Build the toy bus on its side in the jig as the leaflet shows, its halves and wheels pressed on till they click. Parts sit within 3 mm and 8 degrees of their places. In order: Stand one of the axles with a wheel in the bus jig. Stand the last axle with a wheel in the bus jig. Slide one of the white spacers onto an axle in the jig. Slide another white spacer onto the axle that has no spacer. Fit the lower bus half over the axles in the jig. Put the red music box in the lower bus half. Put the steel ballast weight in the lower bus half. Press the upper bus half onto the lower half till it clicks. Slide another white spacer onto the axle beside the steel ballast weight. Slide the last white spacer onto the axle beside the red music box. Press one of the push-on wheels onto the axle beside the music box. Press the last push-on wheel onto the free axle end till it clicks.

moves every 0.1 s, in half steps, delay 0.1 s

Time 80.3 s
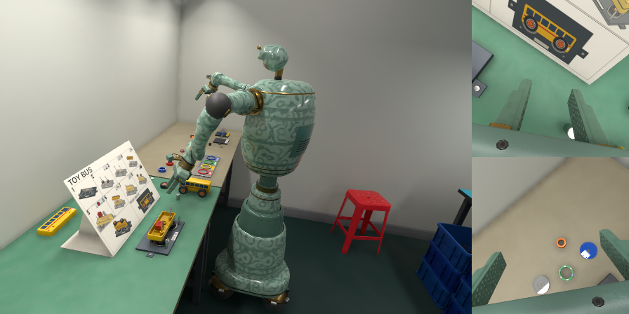C521 R447599765448576539560500580110e545571725 L445660533449586492484500599044e490552501

L554504550502538498500e478492511
L541504536500526500500e472496511
L527502525500518500500e476500511
L512502512e488498504
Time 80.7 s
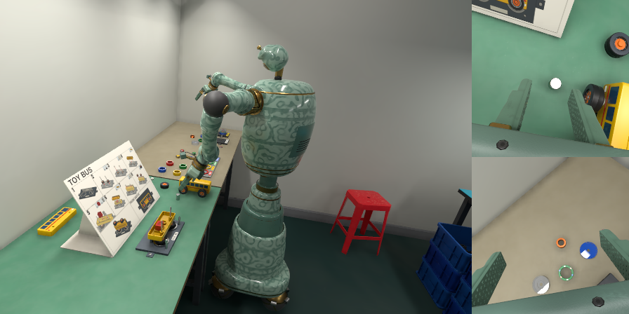C521 R447599765448576539560500580110e545571725 L456660543449586505510500600044e485551503

L504500502e496498502
hold
hold
hold
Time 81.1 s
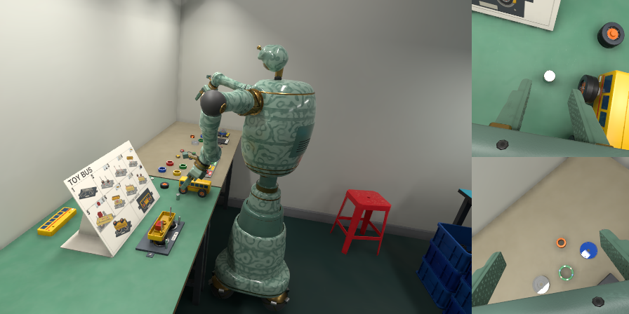C521 R447599765448576539560500580110e545572725 L457660544450586506512500599044e485551503

hold
L500500498
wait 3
L490518500500502500500e476512509
L478536503e457526518
L472544505e449532524
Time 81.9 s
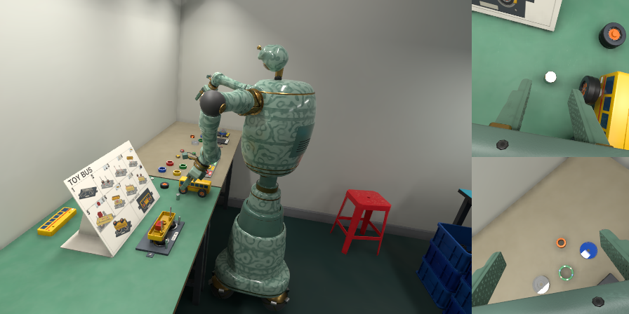C521 R447599765448576539560500580110e545571725 L455663544450586507513500599044e480554505

L472542505e453532526
L478534503e467526519
L486524503e477518515
L494514500e484510511
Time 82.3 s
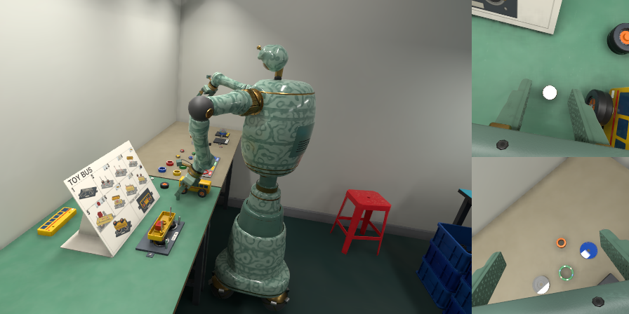C521 R447599765448576539560500580110e545571725 L450672545450586507513500599044e472560510

L498506500e492504506
hold
hold
hold
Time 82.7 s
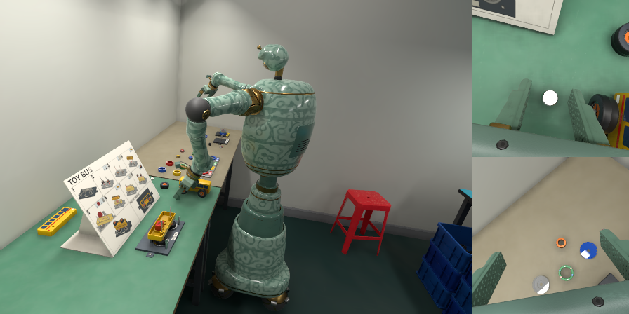C521 R447599765448576539560500580110e545571725 L449673545450586507513500599044e471560511

L500498498500502500467
hold
L500500500
hold
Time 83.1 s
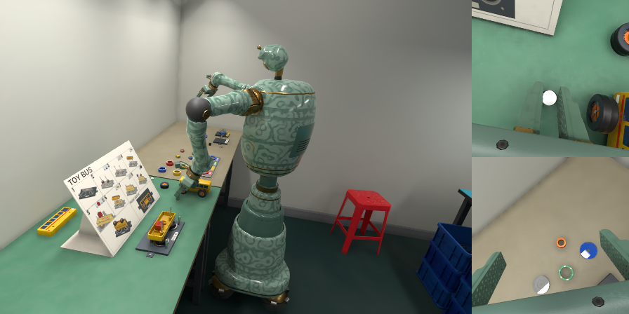C521 R447599765448576539560500580110e545571725 L449673545450586507514500599017e471560510

hold
L500500500500500500493
L500500500500500500504
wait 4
L500480496502498500500
L496460488502494500500
L487456468500482500500
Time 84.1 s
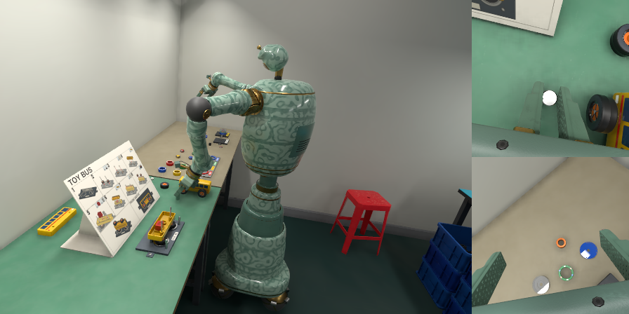C521 R447599765448576539560500580110e545571725 L449670544450586507512499599017e474556508

L478462449500472500500
L471468435500466500500
L471470429500464500500
L477472429500464500500
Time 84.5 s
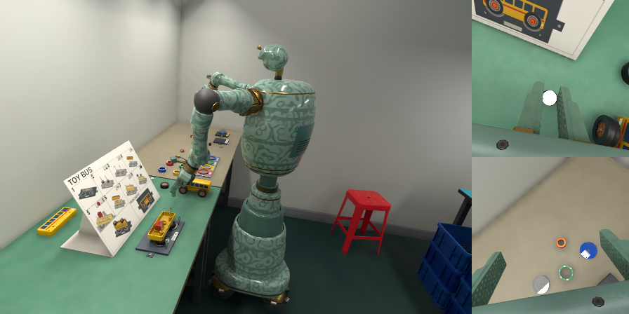C521 R447599765448576539560500580110e545571725 L444662532450586496490499600017e480548506

L485472429498464502500
L491472428498464500500e528478493
L495472428500464500500e526474495
L499474430500462500500e518474499
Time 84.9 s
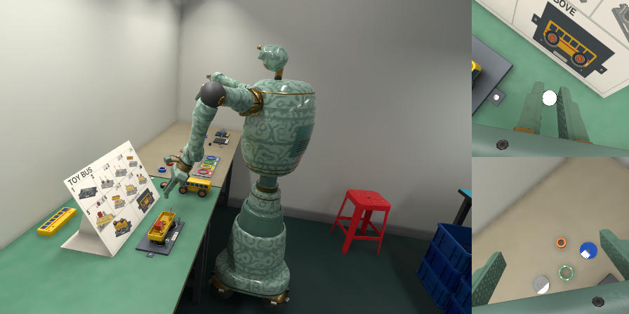C521 R447599765448576539560500580110e545572725 L440656516453586482463500593017e486541504

L501474430498462500500e512474502
L503472430500464500500
L509472428500464500500
L517472427498464500500
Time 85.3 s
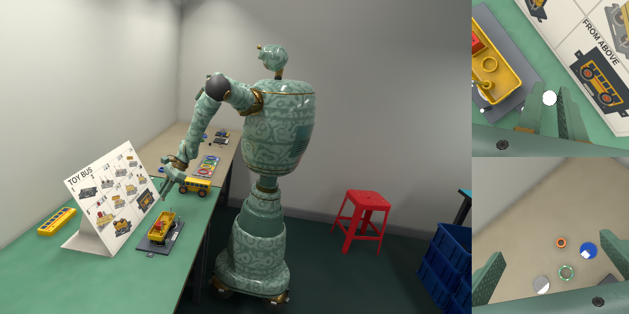C521 R447599765448576539560500580110e545571725 L441650500460586469438500579017e489535505

L523474429498464500500
L527478431500464500500
L525488433500466500500
L518522455500478500500
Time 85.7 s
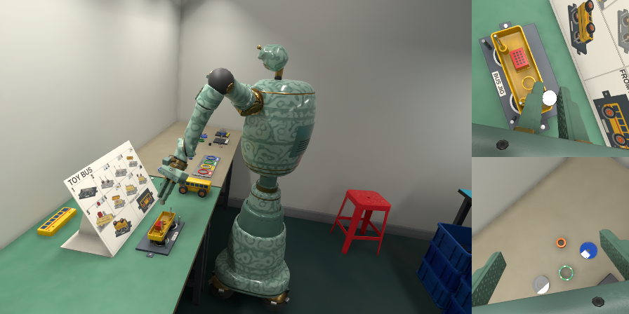C521 R447599765448576539560500580110e545571725 L446645485470586459419500559017e490531507

L509552480500490500500
L504554494e488550488
L502538500e492536492
L502516502e496518496
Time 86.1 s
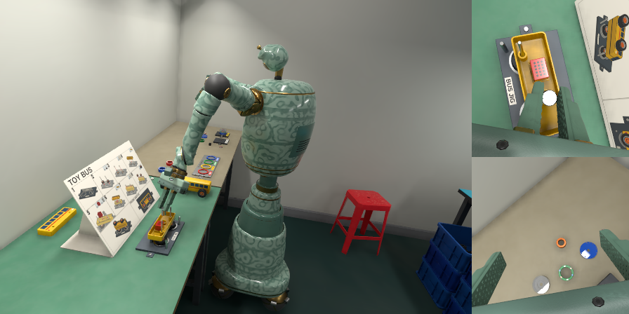C521 R447599764448576539560500580110e545572725 L447655480473586457415500552017e487540505

hold
hold
L500500500
L500502500
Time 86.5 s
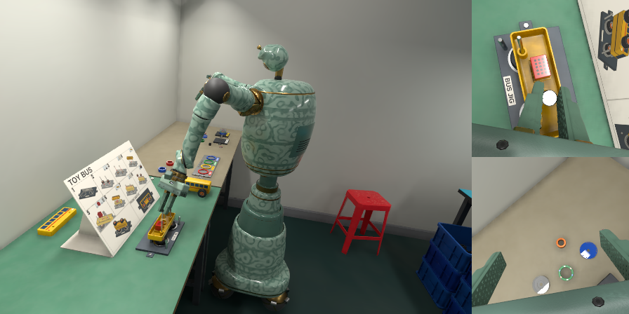C521 R447599765448576539560500580110e545571725 L447656480473586457415500552017e487540504

L500512500
L500520500
L498522500
L498518500
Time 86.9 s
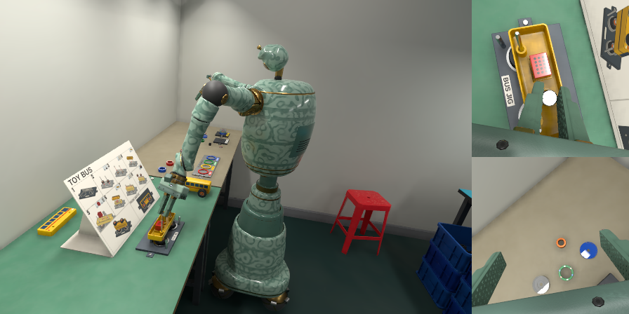C521 R447599765448576539560500580110e545571725 L447660480473586457415500552017e485544504

L502516500
L502514502
L500508500
hold
